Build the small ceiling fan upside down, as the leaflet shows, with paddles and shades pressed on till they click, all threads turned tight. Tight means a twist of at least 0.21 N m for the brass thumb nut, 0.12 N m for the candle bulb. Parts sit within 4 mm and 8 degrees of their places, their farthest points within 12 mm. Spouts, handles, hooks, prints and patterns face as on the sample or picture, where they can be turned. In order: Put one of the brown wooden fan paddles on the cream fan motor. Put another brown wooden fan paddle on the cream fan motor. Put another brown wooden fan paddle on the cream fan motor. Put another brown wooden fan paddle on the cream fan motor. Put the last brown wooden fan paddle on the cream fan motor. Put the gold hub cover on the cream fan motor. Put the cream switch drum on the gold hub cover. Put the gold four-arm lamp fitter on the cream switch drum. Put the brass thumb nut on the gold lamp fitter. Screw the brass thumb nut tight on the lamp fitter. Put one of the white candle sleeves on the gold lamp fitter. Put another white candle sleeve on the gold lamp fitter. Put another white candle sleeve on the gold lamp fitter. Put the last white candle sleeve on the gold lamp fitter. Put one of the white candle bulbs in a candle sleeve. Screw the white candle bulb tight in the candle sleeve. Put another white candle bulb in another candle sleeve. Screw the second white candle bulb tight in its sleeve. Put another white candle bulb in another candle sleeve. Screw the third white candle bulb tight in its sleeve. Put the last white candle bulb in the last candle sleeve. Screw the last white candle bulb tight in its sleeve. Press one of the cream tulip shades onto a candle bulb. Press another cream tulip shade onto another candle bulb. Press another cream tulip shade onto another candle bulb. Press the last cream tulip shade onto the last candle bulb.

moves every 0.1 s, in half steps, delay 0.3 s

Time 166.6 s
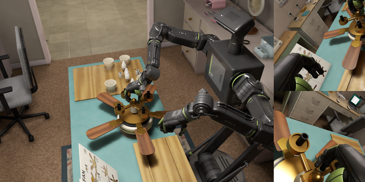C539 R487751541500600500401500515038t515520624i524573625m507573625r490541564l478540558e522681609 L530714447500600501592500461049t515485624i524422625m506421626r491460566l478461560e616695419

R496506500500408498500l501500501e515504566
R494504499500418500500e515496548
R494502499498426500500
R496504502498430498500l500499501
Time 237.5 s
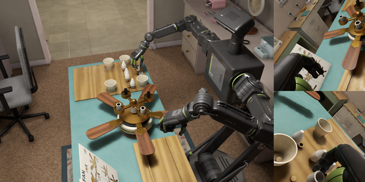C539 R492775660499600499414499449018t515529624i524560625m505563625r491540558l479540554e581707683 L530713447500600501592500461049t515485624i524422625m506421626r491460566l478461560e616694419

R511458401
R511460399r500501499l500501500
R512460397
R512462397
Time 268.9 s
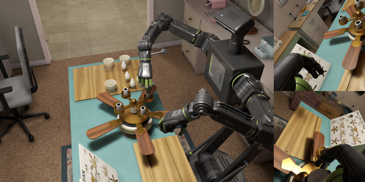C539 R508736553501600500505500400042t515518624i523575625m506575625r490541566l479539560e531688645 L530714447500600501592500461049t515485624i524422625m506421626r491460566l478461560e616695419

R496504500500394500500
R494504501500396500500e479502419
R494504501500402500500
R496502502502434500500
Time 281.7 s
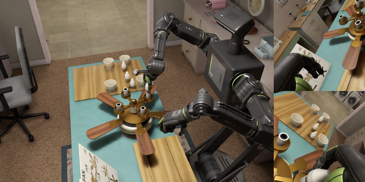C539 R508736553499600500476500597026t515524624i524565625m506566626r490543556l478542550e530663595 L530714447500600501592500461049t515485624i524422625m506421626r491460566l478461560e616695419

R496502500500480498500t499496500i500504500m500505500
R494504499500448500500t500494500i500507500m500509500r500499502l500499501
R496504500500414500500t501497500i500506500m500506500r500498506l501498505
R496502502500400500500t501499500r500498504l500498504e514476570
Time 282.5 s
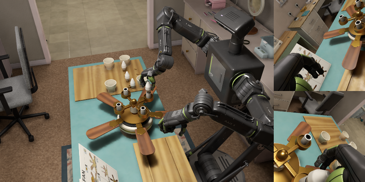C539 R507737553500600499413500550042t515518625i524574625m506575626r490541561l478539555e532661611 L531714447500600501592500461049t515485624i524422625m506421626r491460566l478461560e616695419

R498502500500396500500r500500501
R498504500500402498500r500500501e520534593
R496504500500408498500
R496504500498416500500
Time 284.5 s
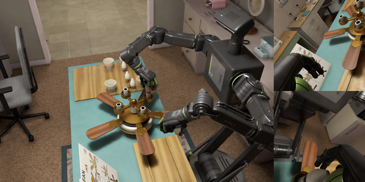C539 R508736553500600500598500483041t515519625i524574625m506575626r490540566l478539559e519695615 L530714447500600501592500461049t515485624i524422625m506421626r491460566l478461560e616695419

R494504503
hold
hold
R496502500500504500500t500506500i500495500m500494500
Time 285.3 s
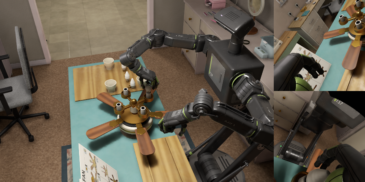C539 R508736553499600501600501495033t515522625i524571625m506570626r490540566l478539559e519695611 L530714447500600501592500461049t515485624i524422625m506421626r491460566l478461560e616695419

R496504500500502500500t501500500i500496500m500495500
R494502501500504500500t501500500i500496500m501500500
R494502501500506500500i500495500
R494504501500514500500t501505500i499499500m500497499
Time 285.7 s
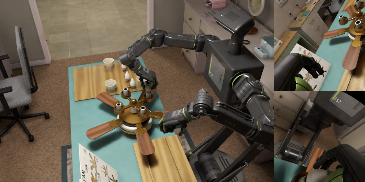C539 R508736553499600501600501493029t514521624i524566625m506565626r490540566l478539559e519695612 L530714447500600501592500461049t515485624i524422625m506421626r491460566l478461560e616695419

R494504501500528500500t501512498i498496499m499492498r500500498l501501498e506490537
R494504501500560500500t501516497i498493498m499490497r500500497
R494504499500588500500t501516496i499492497r500500497l501500497e520490591
R494504499498602500500t501517496i499491497m500490496r500500497l500500498
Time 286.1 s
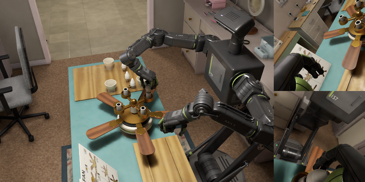C539 R508736553499600501598501481028t515523624i524565626m506565626r490540565l479539559e519695615 L530714447500600501592500461049t515485624i524422625m506421626r491460566l478461560e616695419

R494504501498604500500t501519495i499490497m500489496r500500497l500500498e538482607
R494504501500604500500t501520494m500488495r500500497l500500498
R494504501500604500500i498490497r500500497l501501498
R494504501498596500500t502520495l501501498e546458570
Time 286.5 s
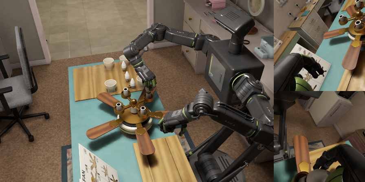C539 R508736553500600501570501428026t515524624i524565625m506565626r490540562l479539556e522694628 L530714447500600501592500461049t515485624i524422625m506421626r491460566l478461560e616695419

R494502501498590502500r500501497l500501498e547436550
R494502501500584500500
R496504502500576500500t501518496i498492498m499489496l500501498
R496504504500572500500t502519495i498491497r499501499
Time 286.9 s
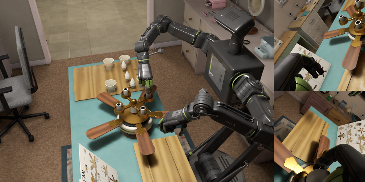C539 R508737553500600500495500400026t515524624i524564625m507565626r490541558l479541553e532685645 L530714447500600501592500461049t515485624i524422625m506421626r491460566l478461560e616695419

R496504504500572500500t501514497i499494498m499492497l500501499
R496504504500574500500t501515496i499493498m500490496r500501499e510462485
R496504504500578500500t501518495i499491497r500502499
R496504502500586498500t502520495i499490497m500488495
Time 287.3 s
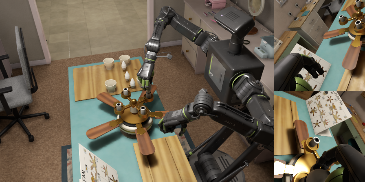C539 R508737553500600500443500418026t515524624i524565625m506565626r490542557l478542551e536674644 L530714447500600501592500461049t515485624i524422625m506421626r491460566l478461560e616695419

R496504502500594498500
R496504502500600500500e493452417
R496504502500602500500
R498502502500604500500e497462399
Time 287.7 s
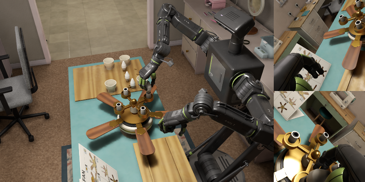C539 R508737553501600500409501459026t515524624i524564625m506565626r490543556l478542551e535669638 L530714447500600501592500461049t515485624i524422625m506421626r491460566l478461560e616695419

R498504502500604500500
R498504502500604500500e500484409
R498502502500604500500
R498504502500604500500
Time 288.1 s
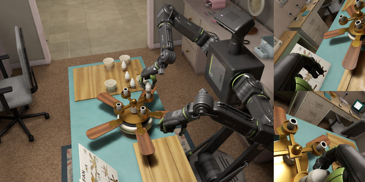C539 R507737553500600499409500542026t514524624i524564625m506565625r490543556l478542551e532661613 L530713447500600501592500461049t515485624i524422625m506421626r491460566l478461560e616695419

R498504502500602500500e500506444
R498502500500568500500
R498502500500526500500
hold
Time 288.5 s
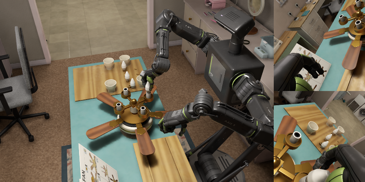C539 R508737554499600499457500590026t514524624i524564625m506565625r490543556l478542551e530662601 L530714447500600501592500461049t515485624i524422625m506421626r491460566l478461560e616695419

Rt502518495i498492498
Rt501513497i498494499m499491497
Ri498494498
Rt501508498i499496499m500494498
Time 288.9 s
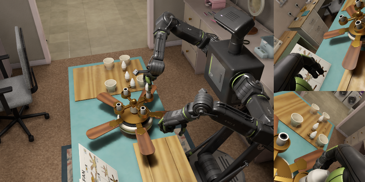C539 R508737554499600500477500597026t515524624i525564625m506565625r490543556l478542551e530664596 L530714447500600501592500461049t515485624i524422625m506421626r491460566l478461560e616695419

R496504500500496498500t500501500i500499500m501499500
R496504500500490498500t500498500i501501500m501502500
R496502500498486500500t500497500i501503500m500504500
R496504500498468500500t500493500i500509500m500510500r500499501l500499501
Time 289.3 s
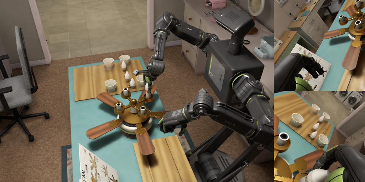C539 R508737554499600500475500597027t515523624i524565626m506565626r490543556l478542551e530664596 L530714447500600501592500461049t515485624i524422625m506421626r491460566l478461560e616695419

R494504501500434500500t500495500i499509499m500510499r500500503l500500503
R494502501500406500500t500499500i499506500m500505499r500499504l500499504
R496502502500396500500i500501500r500497505l501497504e516476576
R498502502498396500500m500499500r500498506l501498505
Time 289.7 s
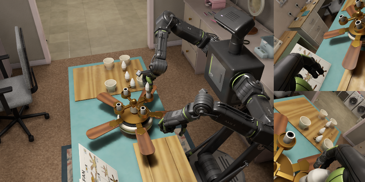C539 R507737553499600499449500586042t515517624i524573625m506575626r490543557l478541552e530663600 L530714447500600501592500461049t515485624i524422625m506421626r491460566l478461560e616695419

R498502500500394500500
R496502498500394500500e514512604
R496504498500394498500r500500502l500500501
R496504500500398498500l500500501e519532601
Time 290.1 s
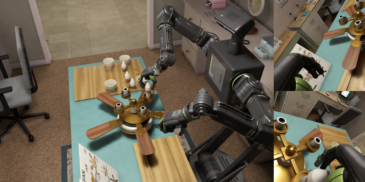C539 R507737553500600499403500524041t515519624i524575625m506575625r490540564l479539558e532662618 L531713447500600501592500461049t515485624i524422625m506421626r491460566l478461560e616695419

R498504502498404500500
R498504502498410500500
R496502502500418500500e516528554
R494502501500422500500
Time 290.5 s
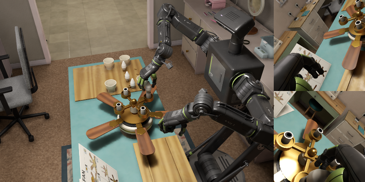C539 R508737553500600500409500458041t515519624i524575625m506575625r490540566l478539559e534667634 L530714447500600501592500461049t515485624i524422625m506421626r491460566l478461560e616695419

R496504500500426498500e499546530
R496504500500424498500e485574523
R496502502500422500500e479586512
R494502503500416500500e474586495
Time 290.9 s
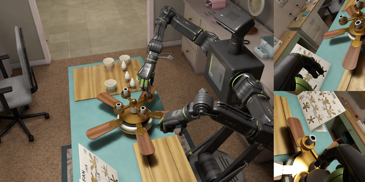C539 R508737553500600500456500410041t515519624i524575625m506575625r490540566l478539559e535679646 L530714447500600501592500461049t515485624i524422625m506421626r491460566l478461560e616695419

R496504504500404500500
R498504502500396500500
R498502500500392500500
R498504500500392500500e470508426
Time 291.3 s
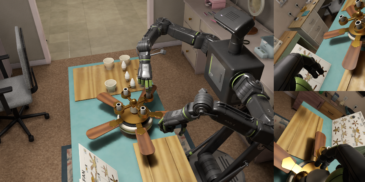C539 R508737553501600501508501400041t515519624i524575625m506575625r490540566l478539559e530693645 L530713447500600501592500461049t515485624i524422625m506421626r491460566l478461560e616695419

R496504500500394500500e476492423
R496502502500394500500
R496502502500394502500e483486416
R494504501502394502500e494464425
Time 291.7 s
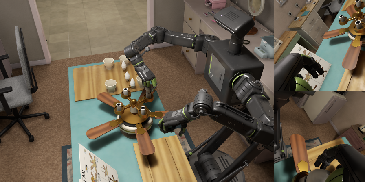C539 R508737553500600500577500437041t515519624i524575625m506575625r490540566l478539559e522700630 L530714447500600501592500461049t515485624i524422626m506421626r491460566l478461560e616695419

R494504503502392502500e504436432
R494502503502392502500e513418439
R494502503502394502500e522410448
R494502501500410500500e522426464
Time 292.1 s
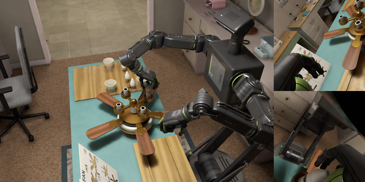C539 R508737553500600500599500511041t515519624i524575625m506575625r490540566l478539559e518697610 L530714447500600501592500461049t515485624i524422625m506421626r491460566l478461560e616695419

R494502501500450500500
R494504503
hold
hold
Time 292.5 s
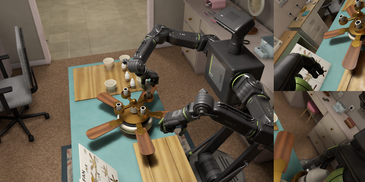C539 R508737553499600500569501572041t515519624i524575625m506575625r490540566l478539559e522682598 L531713447500600501592500461049t515485624i524422625m506421626r491460566l478461560e616695419

R496502500500504498500t500505500i499495500m500495500
R496502498500508498500
Ri500495500m500495500
R494504501500504500500t500504500i500495500m500495500
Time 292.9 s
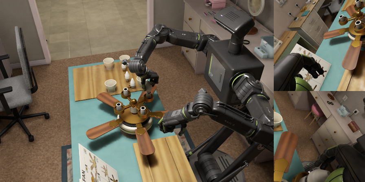C539 R508737554499600500568501573039t515520624i524573625m506574625r490540566l478539559e522681597 L530714447500600501592500461049t515485624i524422625m506421626r491460566l478461560e616695419

Rt500499500i500495500m500495500
R496502502500502500500i500495500m500495500
R496502502500504500500t500504499i500498499m500499499
R494504499500506500500t501515497i499495498m500496498r500500498l501500498
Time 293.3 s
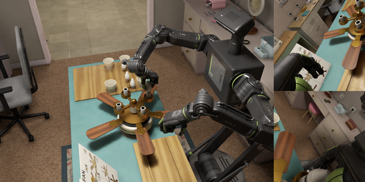C539 R508737554499600500571500571029t515523624i524567626m506568625r490540566l478539559e522682597 L530714447500600501592500461049t515485624i524422625m506421626r491460566l478461560e616695419

R494504499500514500500t502524493i499491497m499492496r500500497
R496502500500528500500t503525493i498489497m499490496r500500497l501500497e502488516
R496502500500558500500m499489496r500500497
R498502500498586500500m500489496r500500497l501500498e498492550
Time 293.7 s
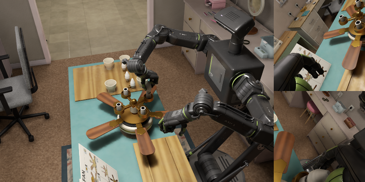C539 R508737554499600500573500568027t514524624i524566625m507567625r490540565l479539558e522682597 L530714447500600501592500461049t515485624i524422625m506421626r491460566l478461560e616695419

R498504500498598500500i499488496r500500497l500500498
R496504500498600498500r500500497l500500498e507486581
R496504500500600498500e508500593
R496504500500600500500i498489497r500501497l500501498e510516608
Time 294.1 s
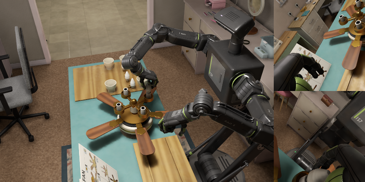C539 R508737553499600500597501525026t515525624i523566625m506566625r490540561l479539556e521682602 L530713447500600501592500461049t515485624i524422625m506421626r491460566l478461560e616695419

R496504500500600500500e517520613
R494504499500600500500
R494502499498600500500r499501499l500501498
R494504499498600500500
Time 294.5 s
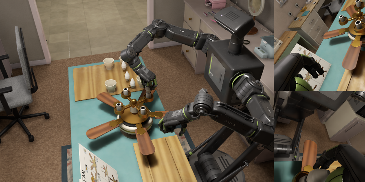C539 R508737553500600500588501452025t515525624i524565625m506566625r490541558l479540553e522684619 L530714447500600501592500461049t515485624i524422625m506421626r491460566l478461560e616695419

R494504499500602500500e552452572
R494504499500600500500r500501499l500501500
R494502501498588500500e553424530
R494502501498578500500
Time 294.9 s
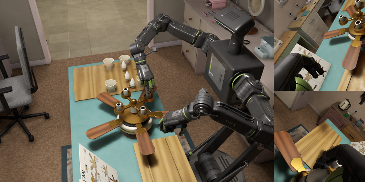C539 R508737553500600500531500405026t515525624i524565625m506566625r490542557l478541551e528684637 L531714447500600501592500461049t515485624i524422625m506421626r491460566l478461560e616695419

R494504499498572500500e553394476
R492502499500564500500
R492502501500556500500t507523493r500501500
R492502503500554500500e553414440
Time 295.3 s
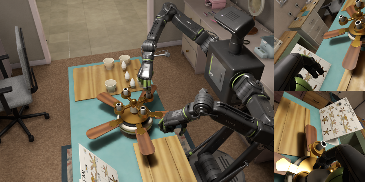C539 R508737553500600500469500405025t513525624i524565625m507567625r490543556l478542551e537669642 L531713447500600501592500461049t515485624i524422625m506421626r491460566l478461560e616695419

R492502503500552498500t510523493e539446460
R492502503500550498500e520474480
R491502505500558500500t513523493m499487495e503496492
R489502505500562500500e490508497
